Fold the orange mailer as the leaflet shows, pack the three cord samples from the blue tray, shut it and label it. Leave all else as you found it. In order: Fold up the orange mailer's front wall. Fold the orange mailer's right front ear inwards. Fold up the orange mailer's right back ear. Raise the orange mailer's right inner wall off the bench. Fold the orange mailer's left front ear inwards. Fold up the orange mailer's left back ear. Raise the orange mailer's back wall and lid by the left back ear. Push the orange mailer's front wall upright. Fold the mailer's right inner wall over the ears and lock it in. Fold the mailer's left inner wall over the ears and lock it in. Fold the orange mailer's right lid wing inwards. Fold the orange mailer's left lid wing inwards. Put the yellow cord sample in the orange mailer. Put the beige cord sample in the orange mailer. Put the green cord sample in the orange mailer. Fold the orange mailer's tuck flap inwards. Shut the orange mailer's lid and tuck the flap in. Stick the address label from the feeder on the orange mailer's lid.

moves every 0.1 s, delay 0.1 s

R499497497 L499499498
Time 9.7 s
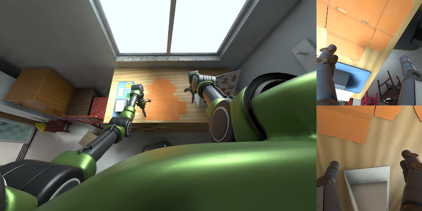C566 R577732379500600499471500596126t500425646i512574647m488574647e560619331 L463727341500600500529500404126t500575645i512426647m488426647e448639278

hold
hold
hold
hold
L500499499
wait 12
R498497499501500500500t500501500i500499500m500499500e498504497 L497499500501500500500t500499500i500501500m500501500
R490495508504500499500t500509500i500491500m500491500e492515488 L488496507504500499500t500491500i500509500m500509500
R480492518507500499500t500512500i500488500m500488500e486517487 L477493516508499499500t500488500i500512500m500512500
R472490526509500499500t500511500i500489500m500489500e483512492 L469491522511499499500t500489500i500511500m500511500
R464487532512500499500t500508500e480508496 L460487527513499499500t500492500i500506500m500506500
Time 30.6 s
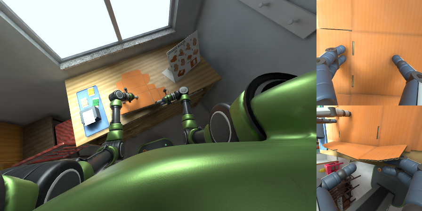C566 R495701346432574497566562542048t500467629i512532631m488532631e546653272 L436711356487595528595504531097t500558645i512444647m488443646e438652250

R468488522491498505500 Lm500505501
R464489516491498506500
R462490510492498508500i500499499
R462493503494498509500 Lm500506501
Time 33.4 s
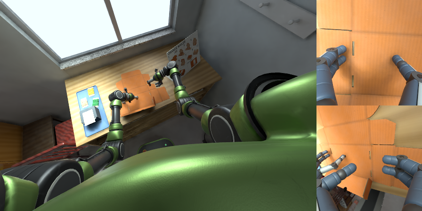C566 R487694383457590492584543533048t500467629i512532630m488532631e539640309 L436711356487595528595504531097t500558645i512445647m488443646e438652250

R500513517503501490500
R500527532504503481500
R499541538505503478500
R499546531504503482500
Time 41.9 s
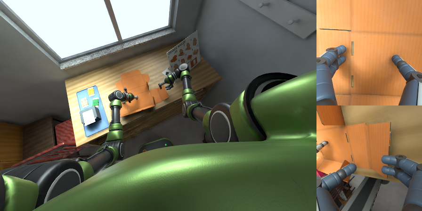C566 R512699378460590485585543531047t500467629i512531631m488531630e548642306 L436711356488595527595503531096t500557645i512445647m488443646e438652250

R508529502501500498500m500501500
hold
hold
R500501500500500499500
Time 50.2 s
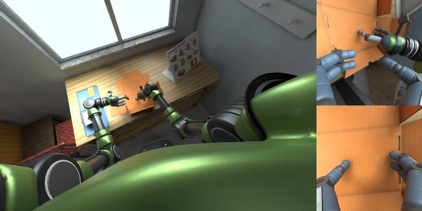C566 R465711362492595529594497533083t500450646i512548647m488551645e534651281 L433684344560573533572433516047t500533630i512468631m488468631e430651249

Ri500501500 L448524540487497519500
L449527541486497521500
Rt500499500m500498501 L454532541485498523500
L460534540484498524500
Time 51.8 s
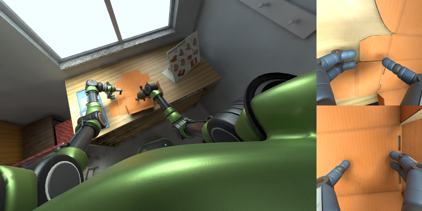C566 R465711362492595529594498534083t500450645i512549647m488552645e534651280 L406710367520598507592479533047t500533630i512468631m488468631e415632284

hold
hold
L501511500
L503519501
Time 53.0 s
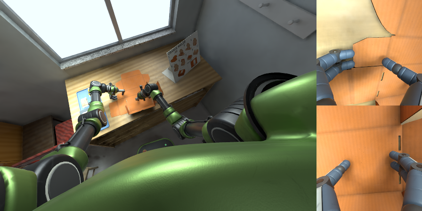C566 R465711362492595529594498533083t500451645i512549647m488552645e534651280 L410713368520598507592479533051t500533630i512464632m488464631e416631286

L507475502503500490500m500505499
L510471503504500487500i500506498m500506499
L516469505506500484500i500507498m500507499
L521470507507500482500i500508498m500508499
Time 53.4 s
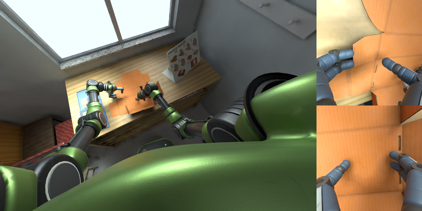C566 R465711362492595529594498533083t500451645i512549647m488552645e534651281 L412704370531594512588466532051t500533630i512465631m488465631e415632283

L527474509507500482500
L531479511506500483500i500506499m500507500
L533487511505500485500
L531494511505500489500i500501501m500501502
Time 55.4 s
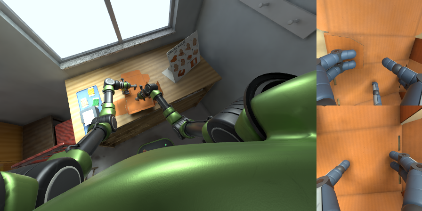C566 R465711362492595529594498533083t500450645i512549647m488551645e534651280 L436707379522595521591472530048t500533630i512468631m488468630e428637282

L459493486493498517500
L460501486493498516500
L472504490495498512500
L485503494
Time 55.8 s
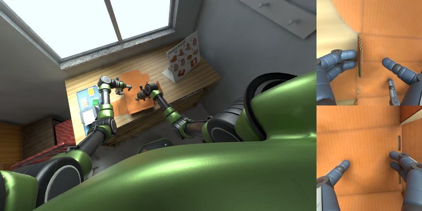C566 R465711362492595529594498533083t500450645i512549647m488551645e534651280 L422705374503599514594492533047t500533630i512468631m488468631e427639278

Lm500499500
hold
hold
hold
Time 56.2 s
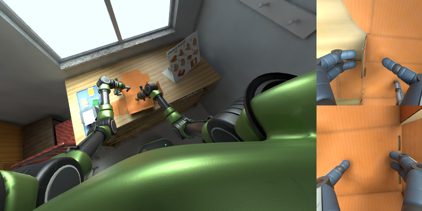C566 R465711362492595529594498533083t500450645i512549647m488551645e534651280 L421705373501599513594495534048t500533630i512468631m488468631e427639278

L500500501
R502509498m500498502 L499501501t500496500i500504500m500504500
R503503497t500498500i500502500m500500502 L496502503496500500500t500495500i500505500m500505500
R502496493t500495500i500506500m500503502 L493503504493500501500t500495500i500505500
R495495484500500500500t500493500i500508499m500506501 L491503505490500501500t500495500i500505500m500506500
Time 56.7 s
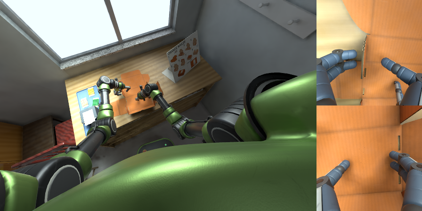C566 R465711362492595529594497533084t500449645i512550647m488551645e534651280 L420706373501599511594495534041t500529630i512471631m488471631e427637280

R487496474500500499500t500494500i500506500m500506501 L491502504490500501500t500495500i500505500m500506500
R480496467501501498500t500496500m500504500 L494500501492500500500t500495500i500505500m500506500
R479499466501501498500 Lt500495500i500505500m500506500
R484506476501501498500 L499499499t500495500i500505500m500506500
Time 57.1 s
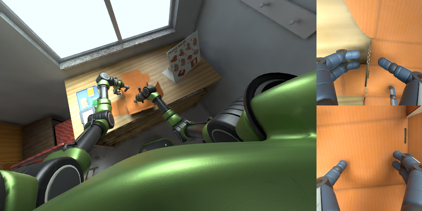C566 R461710353494596529594495533097t500443645i512557647m488557647e535652274 L417707374500600501594500534029t500524630i512477631m488477631e424632286

R491513487 Lt500495500i500505500m500506500
R497513495m500499500 Lt500495500i500505500m500506500
Lt500495500i500505500m500506500
R502512498t500496500 Lt500495500i500505500m500506499
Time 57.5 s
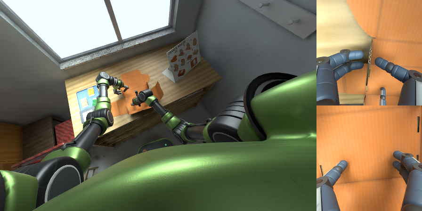C566 R457711350494595530595496532095t500445645i512557647m488557646e535652274 L417707374500600500594500534017t500518630i512482631m488484631e424631288

Lt500495500i500505500m500506499
Rt500495501 Lt500495500i500505500m500505500
Rt500494501m500500501 Lt500495500i500505500m500505500
Rt500493500 Lt500495500i500505500m500505500
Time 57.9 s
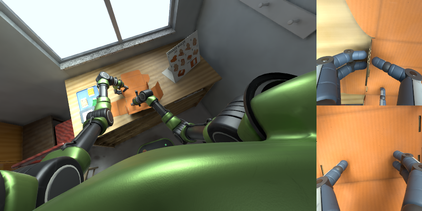C566 R457711350493595530595497532095t500445645i512557647m488557646e535652274 L417707374500600500594500534007t500513630i512487631m488490630e424631288

Lt500495500i500505500m500505500
Rt500492499 Lt500500499i500505500m500500499
Lt500497498i500501499m500503498
Rt500491499 Lt500492494i500505496m500507495
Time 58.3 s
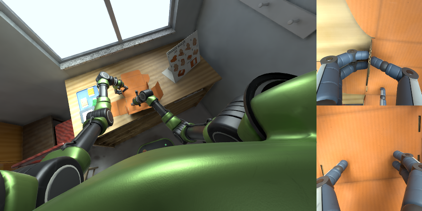C566 R457711350493595530595497532095t500445646i512557647m488557647e534652274 L417706375500600500594500534000t500510630i512493631m488492631e424631288

Lt500486491i500508494m500510494
Rt500490499 Lt500486490i500510494m500511493
hold
Rt500488498i500502499m500502500 Lm500512493
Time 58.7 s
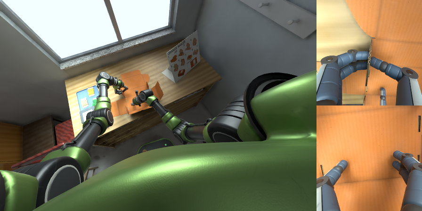C566 R457711350493595530595497532096t500444646i512557647m488557647e534652274 L417707374500600500594500534000t500507628i512493630m488493630e424631288

Rt500489498m500503500 L501498498502500501500
Ri500502500 L503495495504500502500
L505493491507500503500
Rt500496499 L507490485510500503500
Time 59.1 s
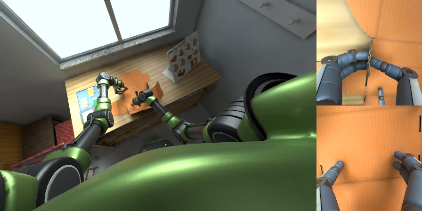C566 R457711350494595530595496532105t500436645i512559646m488558646e535652274 L418706374499600502594500534000t500507628i512493630m488493630e426635283

Rt500497500m500502501 L508491480512500504500
Rt500498500 L510492476514500505500
Rt500499500 L511495473515500506500
Rt500503501i500499500m500500501 L512498471517500506500
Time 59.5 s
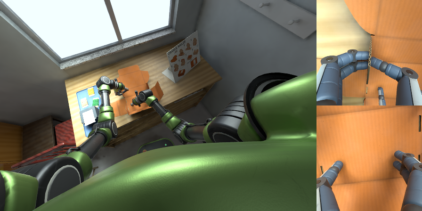C566 R457711349494595530594496532107t500435645i512559647m488558647e535652274 L419704369494599515594500534000t500507628i512493629m488493631e429642272

Rt500509502i500495501m500495501 L513503470516500506500
Rt500514503i500492501m500491501 L513509469516501505500
Rt500515503i500491501m500490501 L511513472514501505500
Rt500514502i500495500m500490501 L510516475512500504500
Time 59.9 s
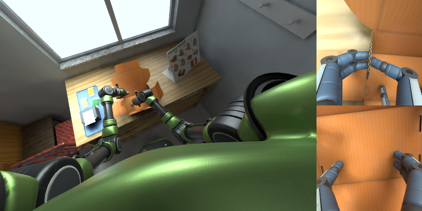C566 R457711349494595530594496533104t500436645i512555647m488559646e535652274 L422703362487593534594500535000t500507628i512493629m488493631e435650254

Rt500512502m500491501 L508516481511500504500t500489493m500513491
R504510500t500510502i500502500m500493501 L507516485510500503500
R504498500t500508501i500504499m500495501 L505513489507500503500
R504482500t500507501i500505499m500496501 L503510493504500501500
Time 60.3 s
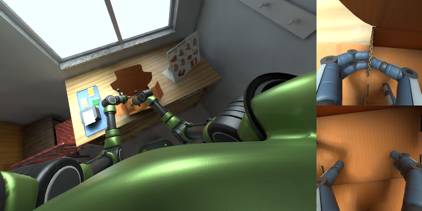C566 R457711350494595530594496533102t500437645i512551648m488560646e534652275 L424707356482586548594500534000t500507628i512492629m488493632e439654239

R504476500t500506501 L502507496m500514490
R501479500t500499500i500505500m500502500
Ri500504500
hold
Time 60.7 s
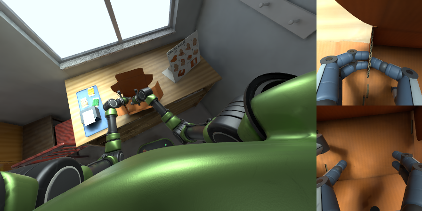C566 R458706349495595530594495532096t500443646i512556647m488556647e535652274 L425707355481584551594500534000t500507628i512492629m488493632e439654237

Li500509496m500514489
R501499500t500499500
R504495501t500506500i500495500m500495500 L501505498499501500500
R513482503500499500500t500512500i500489500m500489500 L501505498501501501500
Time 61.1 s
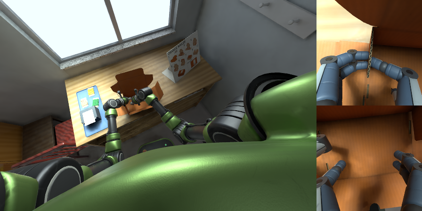C566 R458705349496595530594494532100t500441645i512558647m488558647e535652274 L425708355481584551594500534000t500507628i512492629m488493632e439654237

R520466503t500512500i500489500m500489500 L501504498502502502500
R523451499501500501500t500512496i500489498m500489497 L501504498503502502500t500490494m500515488
R522450490505504502500t500512490i500489492m500488492 L501504498504503503500
R522469475515512504500t500513485i500488488m500487487 L501504498505503503500
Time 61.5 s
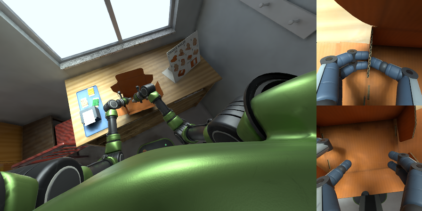C566 R464692349495595531595495532068t500457642i512543645m488542644e538653271 L425708354480582554595502532000t500507627i512492629m488493631e440654235

R523493462524520506500t500507493i500493494m500494495 L501504498504502503500
R523508456528523508500t500506499i500495499m500496499
R522512457529523508500t500502496i500497494m500497494 L502503498501501500500
R516516452523517507500t500505497i500497498m500496498
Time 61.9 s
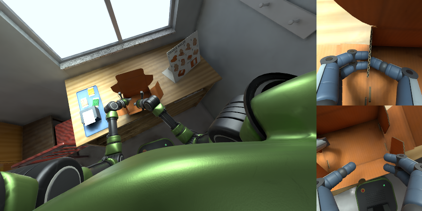C566 R471691339499585553599495510052t500466635i512535638m488535638e551654257 L425708355479579558595503531000t500507627i512492630m488493631e440654234

R508521444516510505500t500510495i500493498m500493498
R499532452t500499498i500499497m500500497 Lt500490495
R493544471503501502500i500500496
R488543499499500501500i500502496
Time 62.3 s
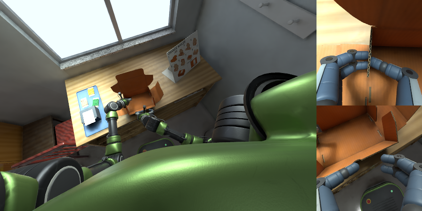C566 R473698323502574567600499498042t500471630i512530634m488530633e568651251 L425708355479579558595503530000t500507628i512492630m488493631e440654234

R485531521496500501500
R487513530490500500500 Li500510495m500515487
R490499527485500500500
R492492522481500501500 L500503500504502502500
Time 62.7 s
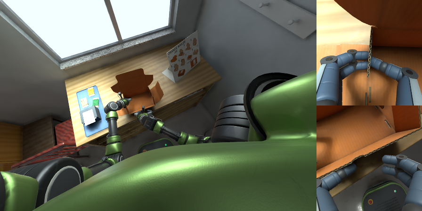C566 R469708330502580561600499497048t500467630i512532631m488532631e560653253 L425708355479579558595502530000t500507628i512492630m488493631e440654233

R492490519480500501500 L501503500511504505500
R494492514484500501500 L501503500520505508500
R496494508 L501503500526504509500t500491496
L500502499523502507500
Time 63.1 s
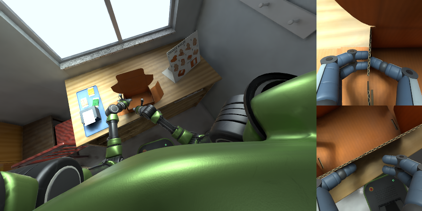C566 R467706334501590544600500498048t500467630i512532631m488532631e552654256 L425707355477565572596504527000t500507628i512492631m488493630e442654228

hold
hold
L500501499502500501500
hold
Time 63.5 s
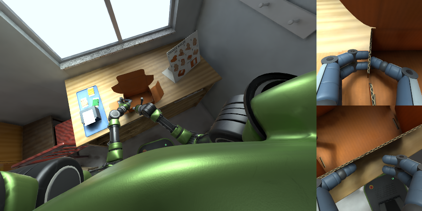C566 R466705335501590544600500498048t500467630i512532631m488532631e552654257 L425707355475555580596504527000t500507629i512493631m488493629e442654225

hold
R501500500 L501500499501500500500
R502500504499500500500 L502501500503500501500
R503499507498500500500 L503501501505500501500
R503499507t500500499 L503501501509500502500i500510493m500514490
L503501501512500503500
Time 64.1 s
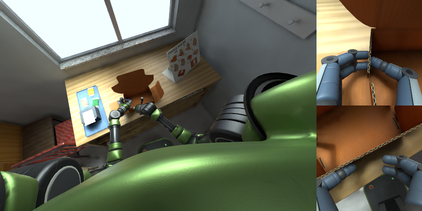C566 R467705336501590543600500498048t500467630i512532631m488532631e551654257 L425707356475554581596505527000t500507629i512493631m488493629e442654225

L502501499513500504500
Rt500499500 L502501497511500504500
hold
hold
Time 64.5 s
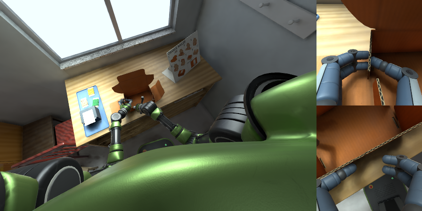C566 R467705337501591542600500498047t500468629i512532631m488532631e551654257 L425707356473543586596504527000t500508629i512493631m488493629e443654224

L502503497503501501500
Rt500498501
hold
Lt500489494i500510492m500513491
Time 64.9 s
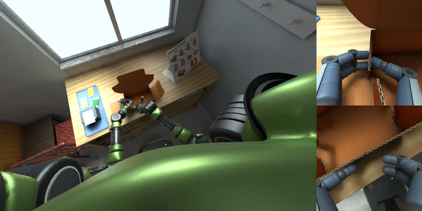C566 R467705337501591542600500498048t500467629i512532631m488532631e551654257 L425707356473542587596504528000t500508629i512493631m488493629e442654224

R505499496500500500500
R516499490t500499501
R531498492499496503500
R547496502499489510500t500501500
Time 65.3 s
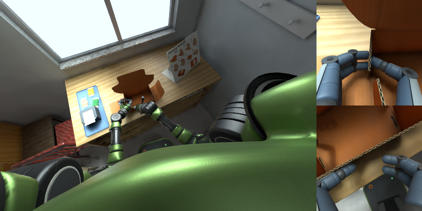C566 R470705335501591542600500498049t500466630i512532631m488532631e554654254 L425707356474542587596504528000t500508629i512493631m488493629e443654224

R557493515499483516500
R560490523499479520500
R559488527500478522500
R559488531500476523500
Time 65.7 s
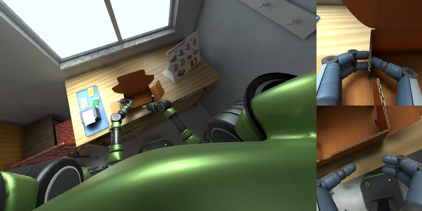C566 R487704340478590538597517517048t500467630i512532631m488532631e554652244 L425707356474542587596504527000t500508629i512493631m488493629e442654224

R561490535501475525500
R563492539501474525500
R564493542501476524500 Li500511491m500513492
R558493545502485519500
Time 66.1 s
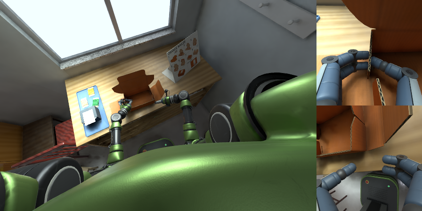C566 R507701351444579527580542542048t500467630i512532631m488532631e547654261 L425707356474542587596504527000t500508629i512493630m488493629e443654224

R548494548502493514500
R528496556501496508500
R509498563500495505500
R494499565499492503500
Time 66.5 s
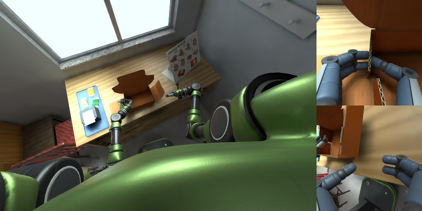C566 R520699364430568522568553551048t500467630i512532631m488532631e551652278 L425707356474542587596504527000t500508629i512493630m488493629e442654223

R486500562498491502500
R476499545498490502500
R464498518498491502500
R455496495499493501500
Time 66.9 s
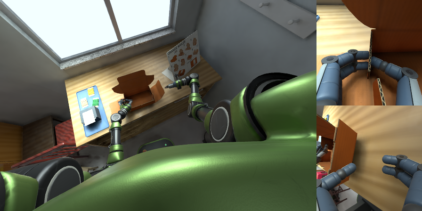C566 R516699385425565513559557557048t500467630i512532631m488532631e554639310 L425707355474542587596504527000t500508629i512493630m488494630e442654223

R453491483 Lt500489493m500512493
R456486480
R459483481
R460485482500500501500
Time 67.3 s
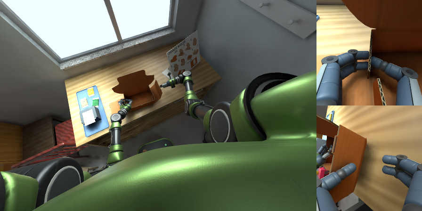C566 R501696381424565509556557559048t500467630i512532631m488532631e549643303 L425707356474542587596504527000t500508629i512493630m488494630e443654223

R458490482
R459497482500500500500
R463504483501501498500
R471508486502503495500
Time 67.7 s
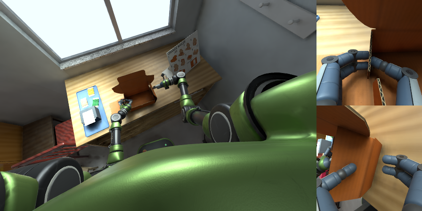C566 R489693376424565509556558559047t500467629i512532631m488532631e545646298 L425707356474542587596504527000t500508629i512493630m488494630e442654223

R480511489504506491500t500499500
R487512491506508488500
R491512493506509486500
R494512494506509486500
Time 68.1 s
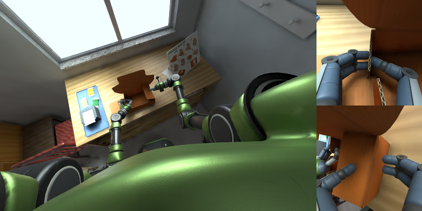C566 R481697373432572516566549558048t500467629i512532631m488532631e543650288 L425707356474542587596504527000t500508629i512493630m488494630e442654223

R496511495506509487500
R497509496505507489500t500499501
hold
hold
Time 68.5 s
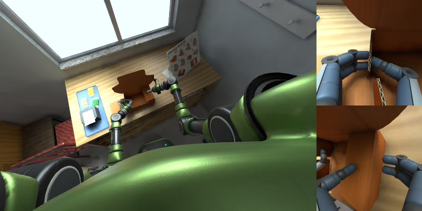C566 R480700372444578526576537554048t500467629i512532631m488532631e542651283 L425707356474542587596503527000t500508629i512493630m488494630e442654224

hold
hold
Lm500511494
R499502499503502498500t500501500i500493500m500493500
R497505499507506494500i500488500m500488500
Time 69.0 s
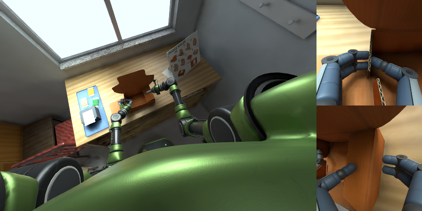C566 R480701372446580527578534553049t500466630i512532631m488532631e542651282 L425707356474542587596504527000t500508629i512493630m488494630e442654223

R495508500511509491500i500488500m500488500
R496510502513510490500t500502500i500498500m500498500
R497510504514509491500t500504499i500503499m500503499
R499511505514508492500t500505499i500503499m500503499
